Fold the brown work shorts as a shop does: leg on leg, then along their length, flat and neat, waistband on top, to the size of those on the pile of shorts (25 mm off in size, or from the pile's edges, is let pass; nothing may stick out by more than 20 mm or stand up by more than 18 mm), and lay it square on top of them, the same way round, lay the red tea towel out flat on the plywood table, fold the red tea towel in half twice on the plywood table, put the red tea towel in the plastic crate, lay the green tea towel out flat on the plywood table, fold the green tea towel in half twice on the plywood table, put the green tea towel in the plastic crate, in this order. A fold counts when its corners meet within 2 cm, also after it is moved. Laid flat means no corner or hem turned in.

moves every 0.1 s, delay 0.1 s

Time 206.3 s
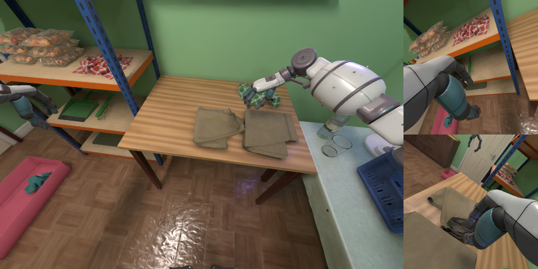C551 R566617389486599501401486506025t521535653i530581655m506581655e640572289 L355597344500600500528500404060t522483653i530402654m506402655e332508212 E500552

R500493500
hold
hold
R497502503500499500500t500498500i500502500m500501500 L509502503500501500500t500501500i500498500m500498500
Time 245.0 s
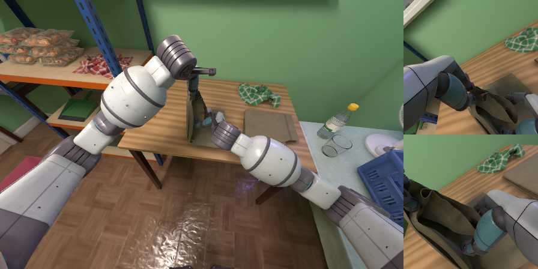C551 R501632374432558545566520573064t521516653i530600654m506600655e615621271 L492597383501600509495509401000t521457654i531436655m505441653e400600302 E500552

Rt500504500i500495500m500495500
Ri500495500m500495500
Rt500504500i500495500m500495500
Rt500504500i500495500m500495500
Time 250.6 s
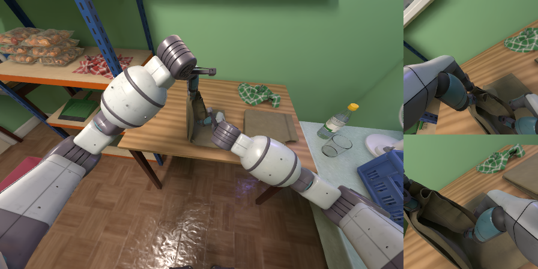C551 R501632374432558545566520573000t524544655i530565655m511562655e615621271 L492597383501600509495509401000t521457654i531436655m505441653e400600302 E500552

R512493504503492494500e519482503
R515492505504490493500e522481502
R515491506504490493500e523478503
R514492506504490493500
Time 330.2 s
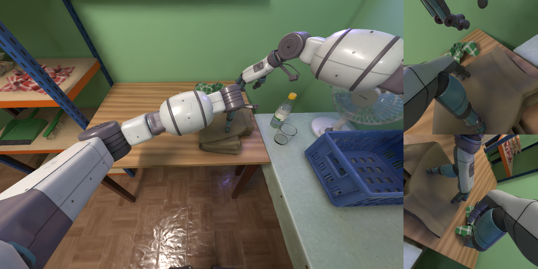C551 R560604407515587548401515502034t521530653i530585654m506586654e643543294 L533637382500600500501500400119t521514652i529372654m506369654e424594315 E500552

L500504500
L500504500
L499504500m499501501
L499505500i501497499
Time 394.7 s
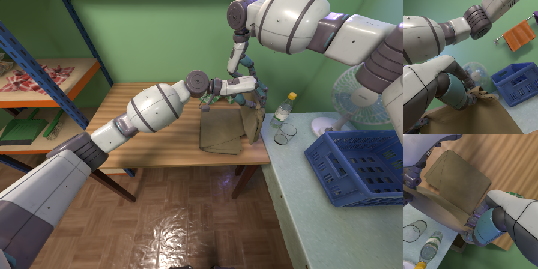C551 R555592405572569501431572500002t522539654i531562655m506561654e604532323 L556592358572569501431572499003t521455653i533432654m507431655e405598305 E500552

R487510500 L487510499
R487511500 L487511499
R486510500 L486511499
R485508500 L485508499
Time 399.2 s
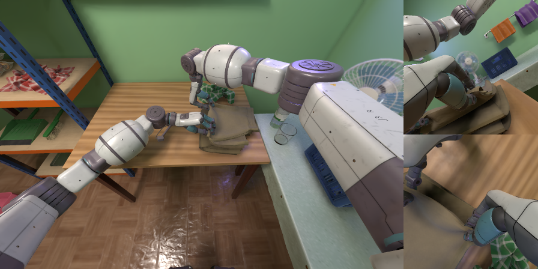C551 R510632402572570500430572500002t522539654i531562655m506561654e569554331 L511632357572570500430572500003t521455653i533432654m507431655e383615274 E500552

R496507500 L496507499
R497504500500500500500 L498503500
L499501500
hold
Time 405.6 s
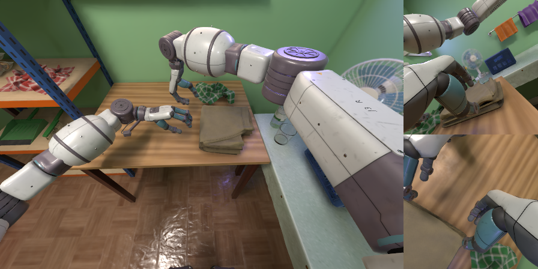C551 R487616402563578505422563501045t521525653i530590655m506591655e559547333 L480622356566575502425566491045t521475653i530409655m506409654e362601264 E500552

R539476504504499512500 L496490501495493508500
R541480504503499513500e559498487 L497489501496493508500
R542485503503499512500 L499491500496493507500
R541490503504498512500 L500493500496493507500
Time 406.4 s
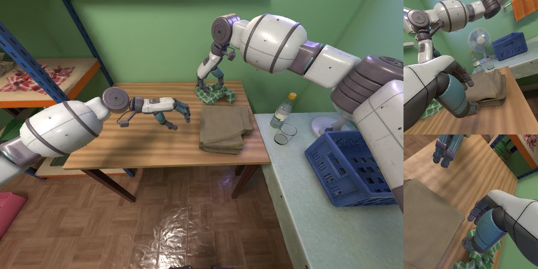C551 R517603406534592518406534503045t521525653i530590655m506591655e603549322 L477616356548588504418546467045t521475653i530409655m506409654e352584266 E500552

R537499501506499510500e540508475 L501496499499490506500
R537500500506499510500e539509474 L501497499499490507500
R538502500506499509500e537511473 L501498499499489507500
R538501500506499509500e534511473 L502498500499489506500
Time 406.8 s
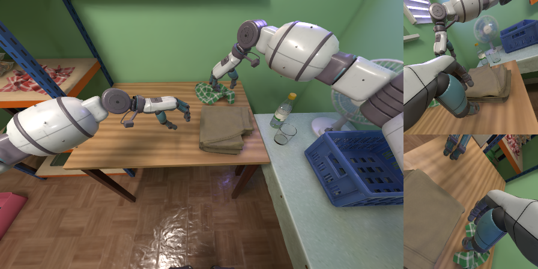C551 R531603407521594527402521504045t521525653i530590655m506591655e620553312 L477615356538592508419538455045t521475653i530409655m506409654e350577267 E500552

R540500501506499510500e533510471 L501498500499490506500
R539501500505498510500 L501497500499490506500
R537501499505498509500 L502498499499491506500
R533501499505499507500 L502499500499492506500
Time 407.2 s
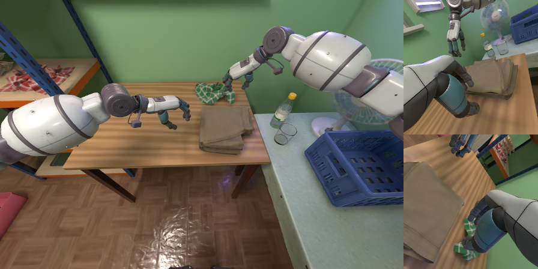C551 R547604407508593535400507504045t521525653i530590655m506591655e634557301 L478614356529595512424530442045t521475653i530409655m506409654e349574269 E500552

R526501500504500506500 L501500500499493505500
R519501500503500504500 L500499501500495503500
R510500500 L500500500500497501500
R503500500
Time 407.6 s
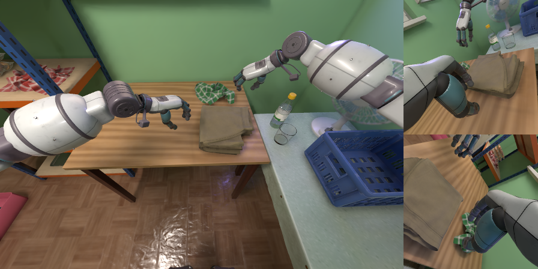C551 R557604407499591541400498503045t521525653i530590655m506591655e641560293 L478614357521597513428524435045t521475653i530409655m506409654e351575271 E500552

hold
R500501500500500500500
R500500500 L501500500500500501500
L506500499499498502500
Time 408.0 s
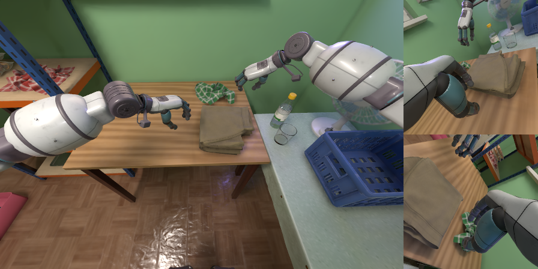C551 R558604407499591541400498503045t521525653i530590655m506591655e641561292 L478614357521597513429524434045t521475653i530409655m506409654e351576271 E500552

L514500497498495502500
L522500496496492503500
L527501496496490504500
L530500496496489505500
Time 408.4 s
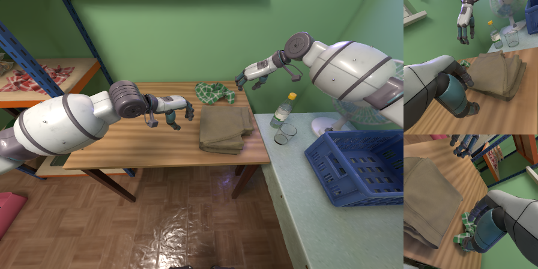C551 R558604407499591541400498503045t521525653i530590655m506591655e642561292 L482614356518598511433520429045t521475653i530409655m506409654e355579275 E500552

L531501495495488505500e532513531
L531500496495488504500e534511532
L531500496496489504500e538510532
L532501495496489505500e540511531
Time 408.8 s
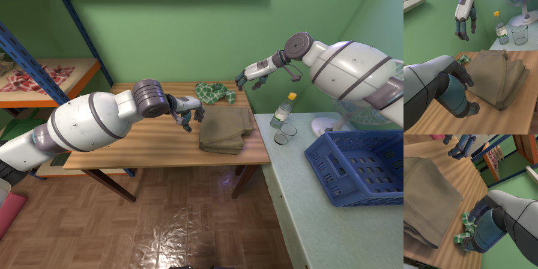C551 R558604407499591541400498503045t521525653i530590655m506591655e641561292 L494614354510599507444511418045t521475653i530409655m506409654e367584287 E500552

L532500496496488505500e542509531
L532501496495488505500
L532502496495489505500
L532501496495489504500
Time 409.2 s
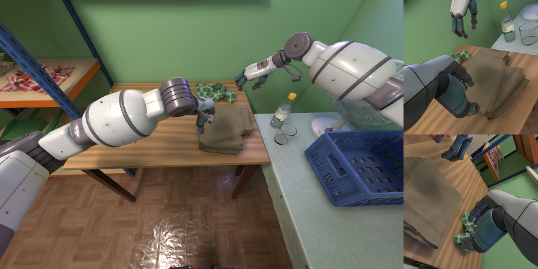C551 R558604407499591541400498503045t521525653i530590655m506591655e641561292 L507615352503600501458502409045t521475653i530409655m506409654e384589299 E500552

L531502496495489504500
L531504496495490503500
L532505498494490502500e542504517
L532509498494490501500e541505515
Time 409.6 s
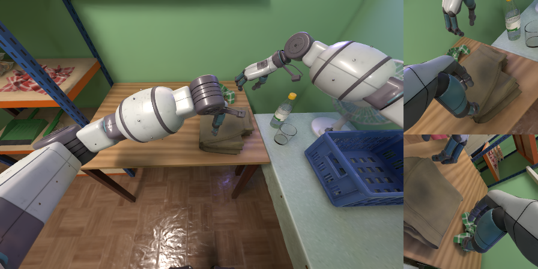C551 R558604407499591541400498503045t521525653i530590655m506591655e641561292 L519615350499600494472494404045t521475653i530409655m506409654e402592309 E500552

L532511498494490501500e541506512
L532514498494491501500
L532513499494491501500
L530514499494491501500
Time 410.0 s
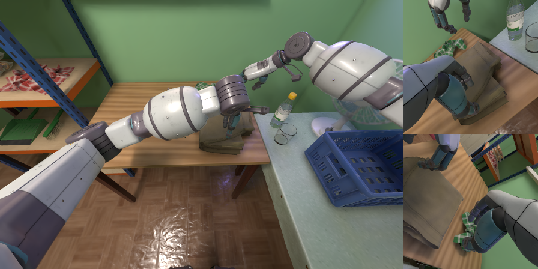C551 R558603407499591541400498503045t521525653i530590655m506591655e641561292 L532619349499599484486484402045t521475653i530409655m506409654e419594313 E500552

L527513499495492501500e531498507
L521510499496493501500e521491509
L515508500498495500500e512488508
L507513499e502490506
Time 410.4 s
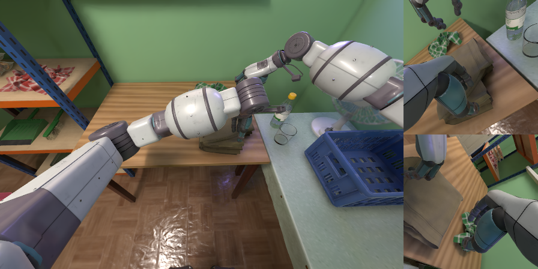C551 R558604407499591541400498503045t521525653i530590655m506591655e641561292 L543625348499597476498476403045t521475653i530409655m506409654e432594316 E500552

L502517499e495489505
L499519499500500500500e494495502
L500516500e497501499
L500515498
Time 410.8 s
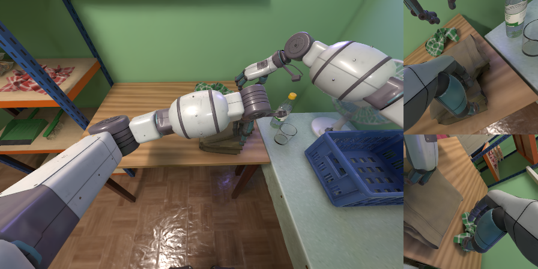C551 R558604407499591541400498503045t521525653i530590655m506591655e641561292 L545631348500597476500476403045t521475653i530409655m506409654e432591318 E500552

L500511497
L500506495
L500502493
L500501491
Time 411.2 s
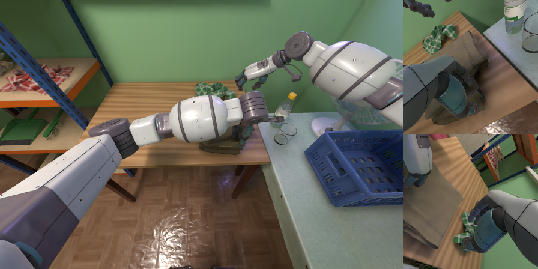C551 R558604407499591541400498503045t521525653i530590655m506591655e641561292 L545635346500597476500476403045t521475653i530409655m506409654e431593317 E500552

L500500490
L500500489
L501500489
L501501488
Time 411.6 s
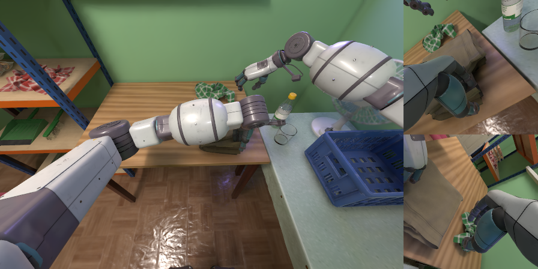C551 R558604407499591541400498503045t521525653i530590655m506591655e641561292 L545635343500597476500476403045t521475653i530409655m506409654e431594316 E500552

L501501489
L500502489
L500501489e500500500
L501501489e499495502
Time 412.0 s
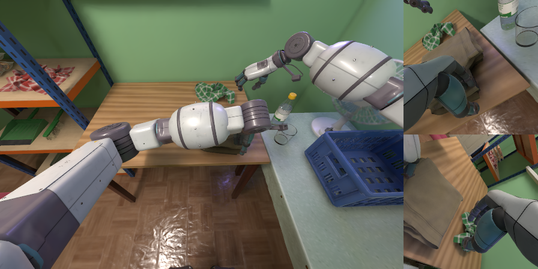C551 R558604407499591541400498503045t521525653i530590655m506591655e641561292 L546636338500597476500476403045t521475653i530409655m506409654e431596315 E500552

L501500490e499492504
L500501489e498491505
L500501489e498492505
L500500490e499494503
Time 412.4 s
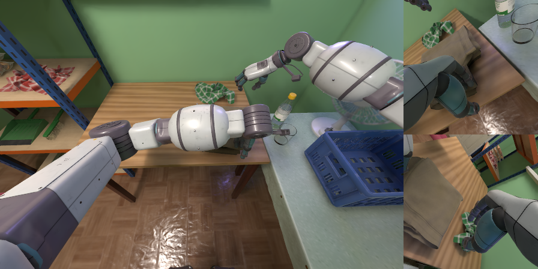C551 R558604407499591541400498503045t521525653i530590655m506591655e641561292 L546636334500597476500476403045t521475653i530409655m506409654e431593317 E500552

L501499491e501498501
L501497491e501495502
L501493492e500489506
L500485495e500477511
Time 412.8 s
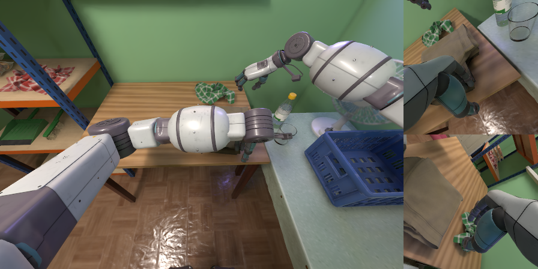C551 R558604407499591541400498503045t521525653i530590655m506591655e641561292 L546636330500597476500476403045t521475653i530409655m506409654e431591318 E500552

L500478497e500468515
L500472500e500462517
L500472501e500463515
L500481502e500475509
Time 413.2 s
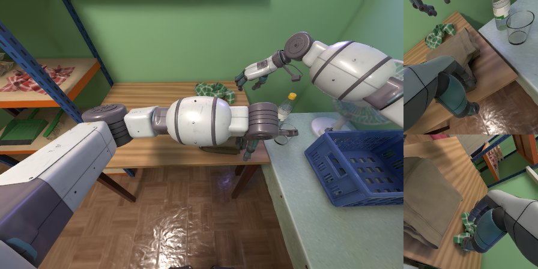C551 R558604407499591541400498503045t521525653i530590655m506591655e641561292 L546628328500597476500476403045t521475653i530409655m506409654e431580323 E500552

Le500488504
hold
hold
L501497506
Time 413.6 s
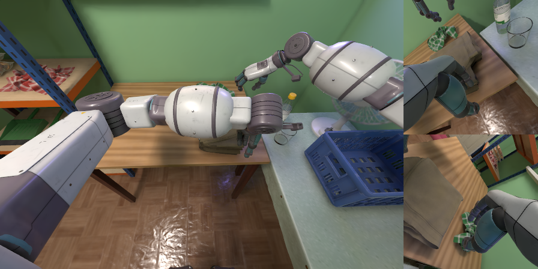C551 R558604407499591541400498503045t521525653i530590655m506591655e641561292 L546623328500597476500476403045t521475653i530409655m506409654e431573326 E500552

L503495512
L504493519
L505493523501500500500
L505494526
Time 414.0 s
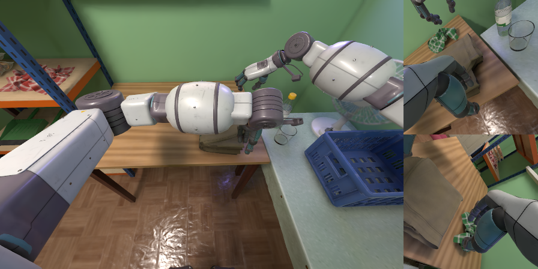C551 R558604407499591541400498503045t521525653i530590655m506591655e641561292 L547622333500597476500476403045t521475653i530409655m506409654e431572326 E500552

L505496526502500500500e504492503
L505498525e504492503
L506498525e504493503
L506499524501499499500e505496502
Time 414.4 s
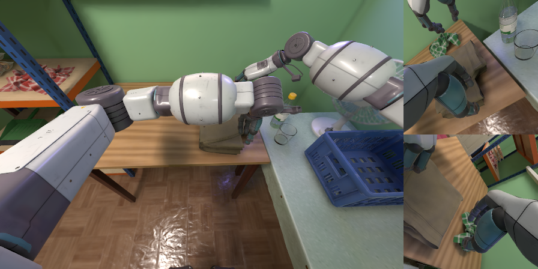C551 R558604407499591541400498503045t521525653i530590655m506591655e641561292 L549620343499597477500477403045t521475653i530409655m506409654e433569327 E500552

L506499524502499499500
L506502525
L507504526
L507508527
